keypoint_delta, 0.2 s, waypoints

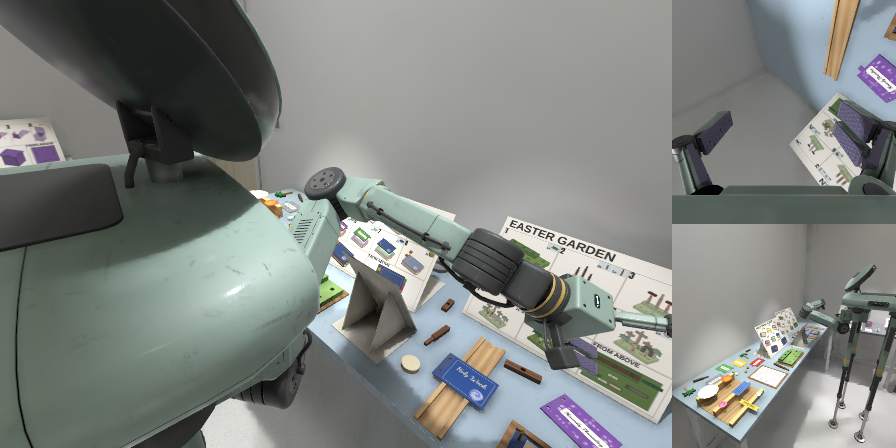R 419 342 294, 87 44 -23, -28 81 52, 120. Base. Camera 1439, 1 46 89, 100 -2 0

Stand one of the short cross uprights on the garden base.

R497518489499546500470518537
